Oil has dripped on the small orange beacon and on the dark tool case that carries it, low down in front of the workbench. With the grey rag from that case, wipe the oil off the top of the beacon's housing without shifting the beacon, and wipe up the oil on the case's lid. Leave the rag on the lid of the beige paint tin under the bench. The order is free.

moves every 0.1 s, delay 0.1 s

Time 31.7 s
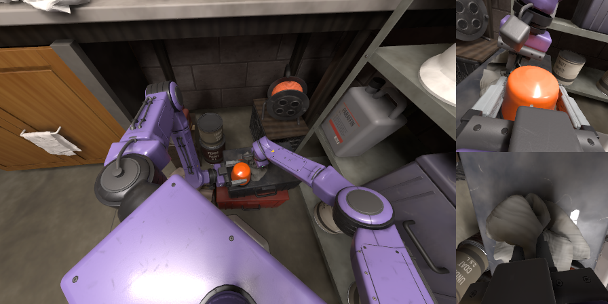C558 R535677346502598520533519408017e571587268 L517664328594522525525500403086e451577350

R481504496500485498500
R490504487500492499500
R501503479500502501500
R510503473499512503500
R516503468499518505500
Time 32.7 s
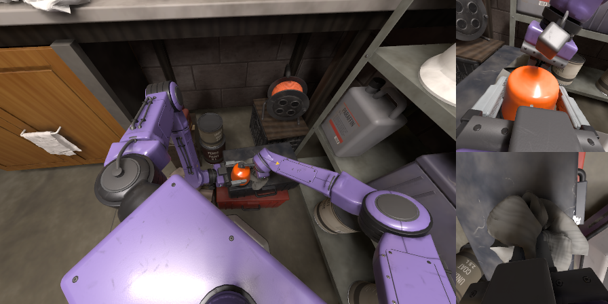C558 R536677332502597522516522404016e582583264 L517664327595522524525500403086e451577350

R502504467498520505500
R506504475498516504500
R511504486
R514503493499506502500
R512503497
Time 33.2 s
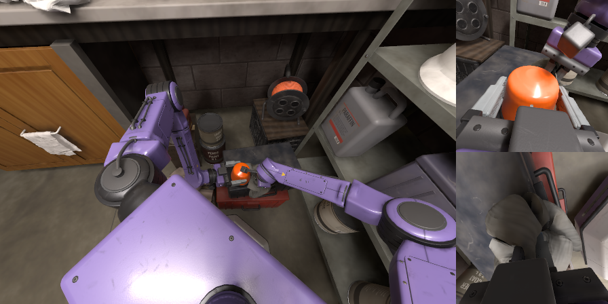C558 R538677322501598521494521403016e590582260 L517664327594522524525500403086e451577350

R508503499
hold
hold
hold
hold
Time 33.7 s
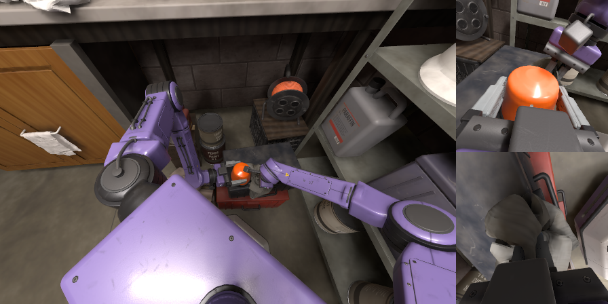C558 R540677322501598521492521403016e592582259 L517664328594522524525500403086e451577350

hold
hold
hold
R504497501
R508490502
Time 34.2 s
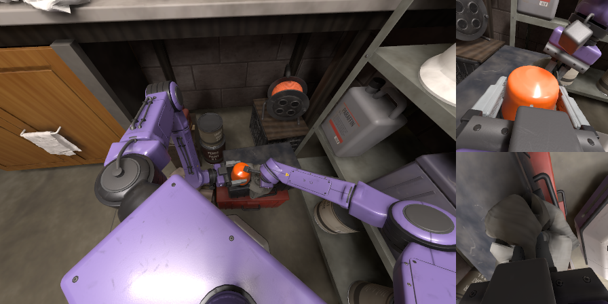C558 R540677322501598521492521403016e592582259 L517664328594522524525500403086e451577350

R513479505
R517469509
R522461514
R527458519
R530460522500498499500
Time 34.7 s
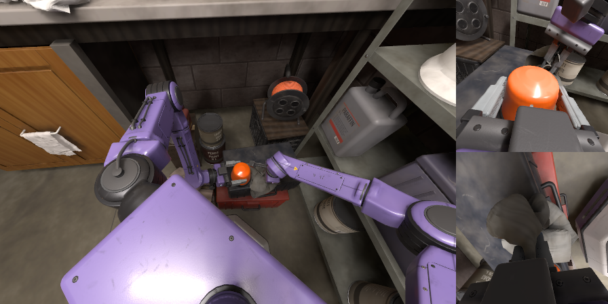C558 R546667324501598521492521403016e595576257 L517664327594522524525500403086e451577350

R531465524500495498500
R528473523500491497500
R525481521500486496500
R521489518500482495500
R519494516500479493500
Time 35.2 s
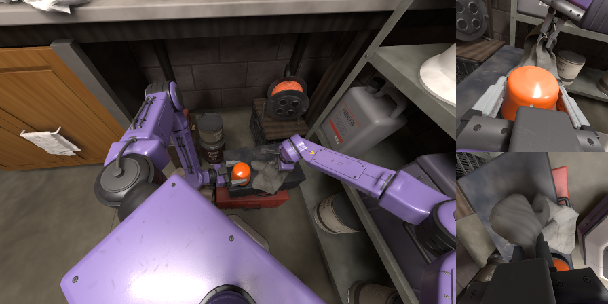C558 R557656333502598521503521402016e597569256 L517664327594522524525500403086e451577350

R517498515500477493500
R516499514500476492500
R516500514500475492500
R516500514500475492500
R516500513500476493500
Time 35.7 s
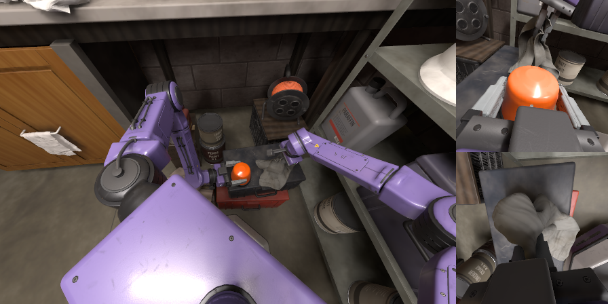C558 R564655339505597522537519409016e595568258 L517664327594522524525500403086e451577350

R514500513500478494500
R512500510500482495500
R509500508500486496500
R506499505500491497500
hold
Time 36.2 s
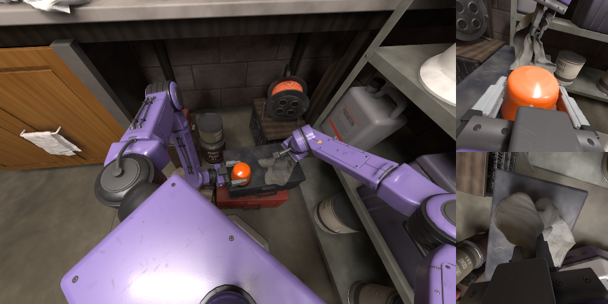C558 R568655343506597523557516419016e594569258 L517664327594522524525500403086e451577350

hold
hold
R500500500
hold
R500500500500499500500
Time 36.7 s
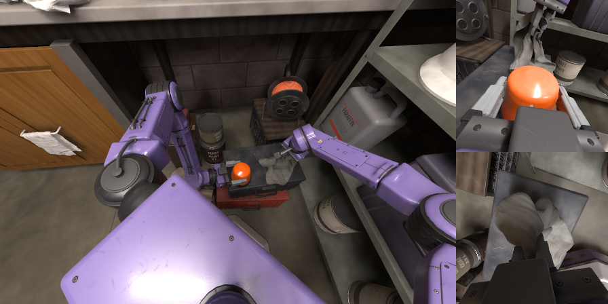C558 R569655343507597523559515421016e594569259 L517664327594522524525500403086e451577350

hold
hold
hold
hold
hold
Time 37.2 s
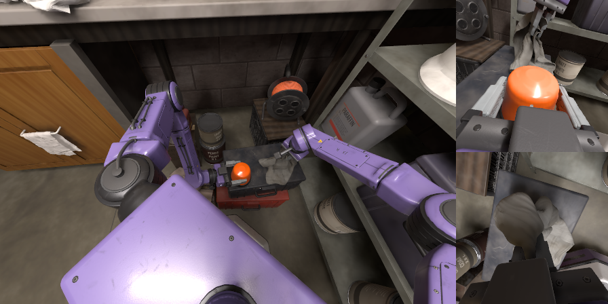C558 R569655343506597523559515421016e594569259 L517664327594522524525500403086e451577350

hold
R491502500498501501500
R481505500497502502500
R466509500495503503500
R454512500493505504500
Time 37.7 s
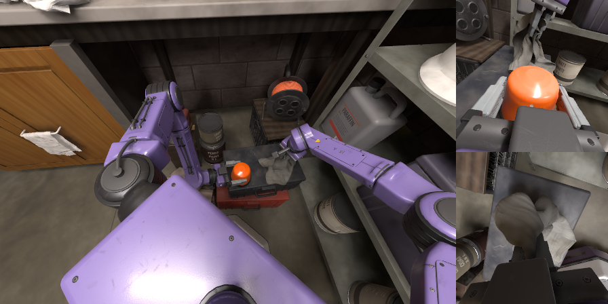C558 R566656343505598522558514420016e592569259 L517664328594522524525500403086e451577350

R446515499491506505500
R442516499490507506500
R443518498491506506500
R446521497493505506500
R453526496495504504500
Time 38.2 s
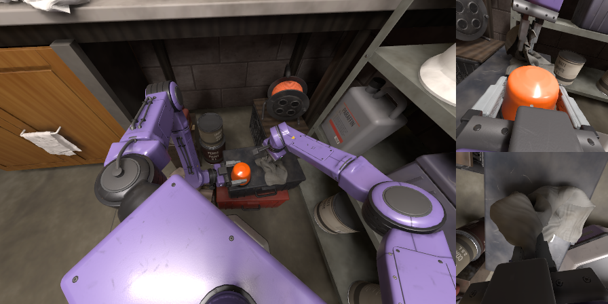C558 R544663343499600509550508414016e577577267 L517664327594522524525500403086e451577350

R461530494
R470532493
R478531493
R485525495
R491519496
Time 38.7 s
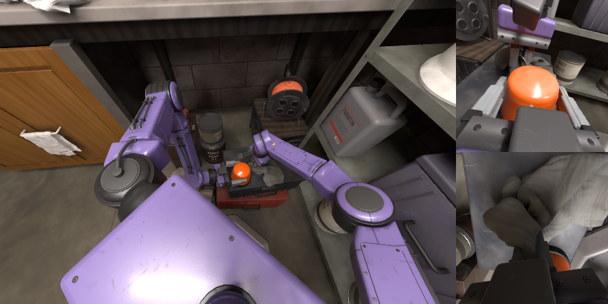C558 R532673341497600507548507413016e569583269 L517664327594522524525500403086e451577350

hold
hold
hold
hold
hold
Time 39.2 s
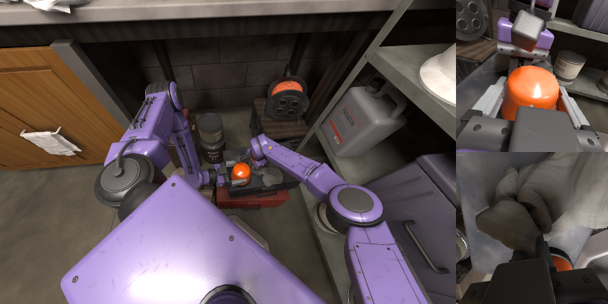C558 R531677341498600507548507413016e567586269 L517664328594522524525500403086e451577350

R500501499499501500500
R501502496499503501500
R502503492499507501500
R503503486499512501500
R505502481499517501500
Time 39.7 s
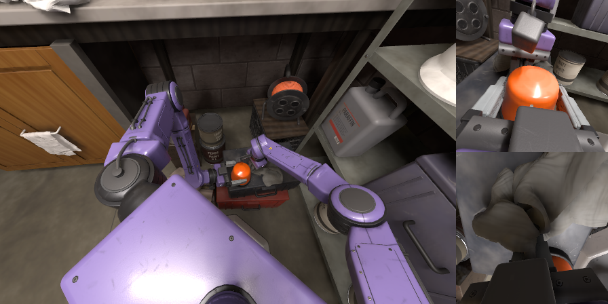C558 R531677339497600507543507410016e569586269 L517664328594522524525500403086e451577350

R506502477499520501500
R506502475499522502500
R505502474498523502500
R503502473498524502500
R501502473498524502500
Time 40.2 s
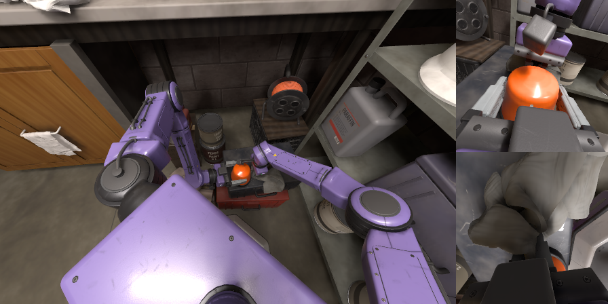C558 R533677331498600507520508402016e576584267 L517664328594522524525500403086e451577350

R499502473498524502500
R497502475499523502500
R494502477499522502500
R493503479499521502500
R492502481499519502500
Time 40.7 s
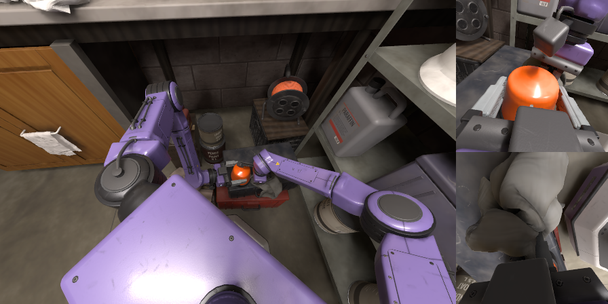C558 R533677322498600507491507401016e583582264 L517664328594522524525500403086e451577350

R492502484498516502500
R493502487499512502500
R494502492499508501500
R496502495
hold
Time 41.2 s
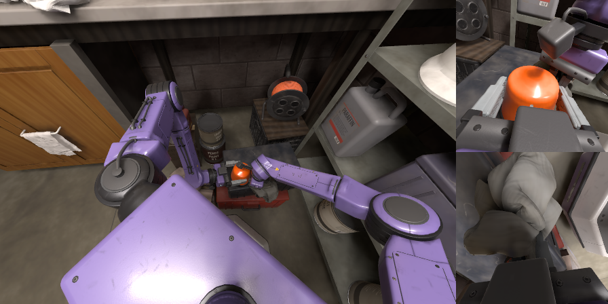C558 R530678317498600507473506404016e585582263 L517664328594522524525500403086e451577350

hold
hold
hold
hold
hold
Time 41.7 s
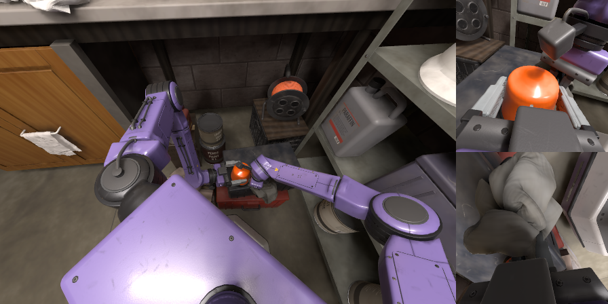C558 R530678317498600507472506404016e585582263 L517664328594522524525500403086e451577350

R499500499499501504500
R499499499499502508500
R499497499499503514500
R500494499498505519500
R501493499498505522500
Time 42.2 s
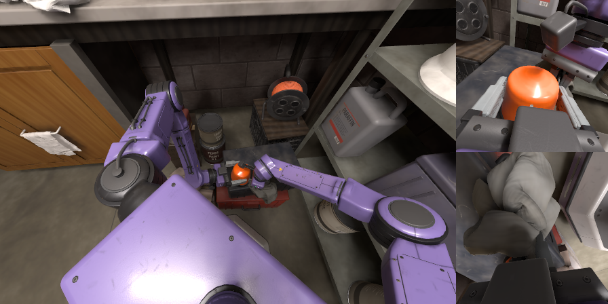C558 R530677317490599506470503405016e587584261 L517664328594522524525500403086e451577350

R501493499498506522500
R501496500499505519500
R500500500499505515500
R499504500
R499506500
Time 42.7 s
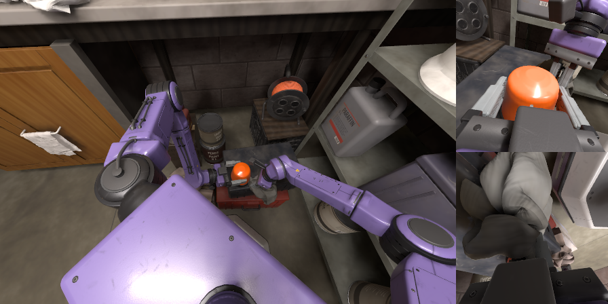C558 R530675317466594506465493407015e596590253 L517664328594522524525500403086e451577350

R499506500
hold
hold
hold
R500502500500500501500
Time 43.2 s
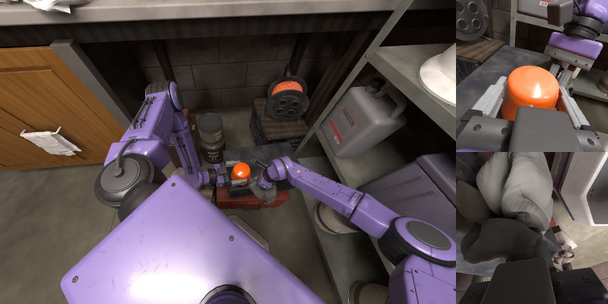C558 R530676317464593506464492407015e596592252 L517664328594522524525500403086e451577350

R501502502501498501500
R502502505502496500500
R504502509503492500500
R506502512505488500500
R507501516506484499500
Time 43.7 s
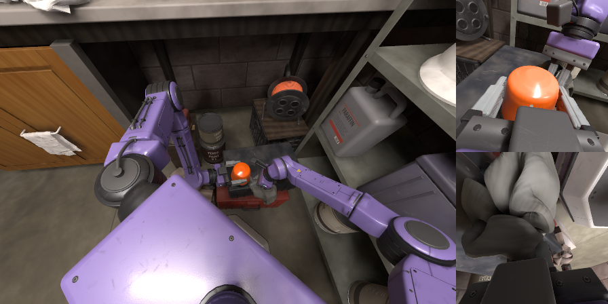C558 R531677318464593506469494405016e596592253 L517664328594522524525500403086e451577350

R506501519507482499500
R505500522508480499500
R504500523509479499500
R501499524509478499500
R499499524510477499500
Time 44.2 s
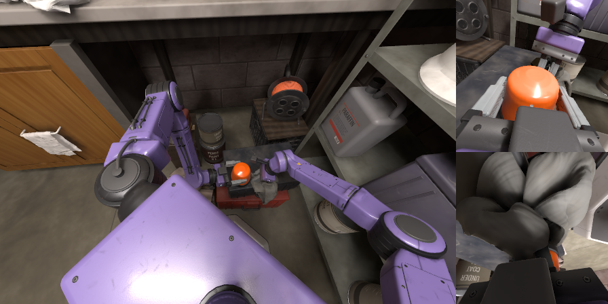C558 R533677325463593505492503400016e592592255 L517664328594522524525500403086e451577350

R497499524509477499500
R495499523510477499500
R493498523509478498500
R491497521509478499490
R491497518508481499500
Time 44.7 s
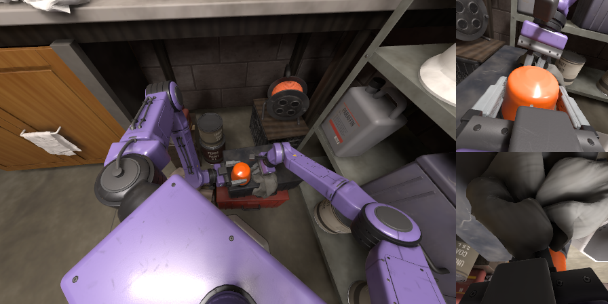C558 R531676334463593505521514403015e585593260 L517664327594522524525500403086e451577350

R492498515507485499493
R494499509505490499493
R496499505503494500493
hold
hold
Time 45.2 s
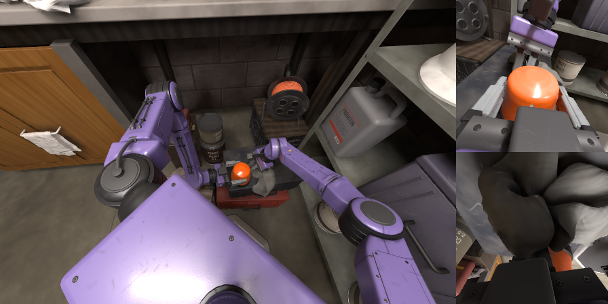C558 R529675339463593506537520409014e578593263 L517664327594522524525500403086e451577350

hold
hold
hold
hold
R501502498499501500500
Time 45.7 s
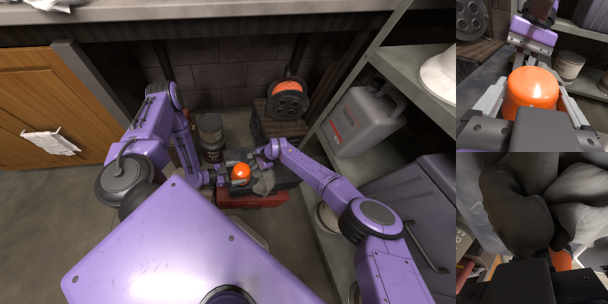C558 R529675339463593506537521409014e578593263 L517664327594522524525500403086e451577350

R503503495498504500500
R505504491496509500500
R507503486495513501500
R509502482493517501500
R508501479492520502500
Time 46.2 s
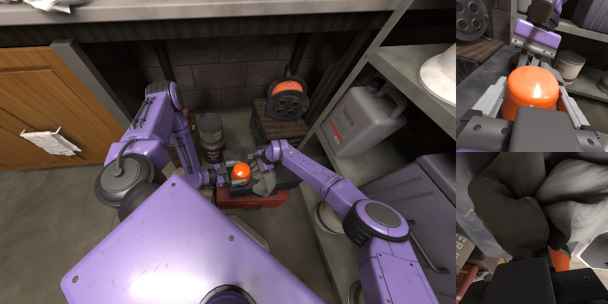C558 R530676336464593506528517406014e581593262 L517664327594522524525500403086e451577350

R507501478491521502500
R504500477491522502500
R502500477491522501500
R501500478491521501500
R499500478492520501500
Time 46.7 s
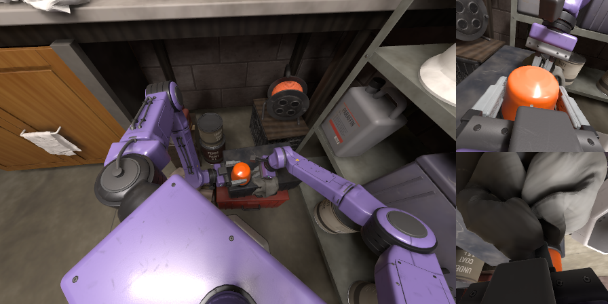C558 R532676328464593506501507400014e589592257 L517664328594522524525500403086e451577350

R497500480492520502500
R496499481492519502500
R494499483493518502500
R493499484493517501500
R492499485493516501500
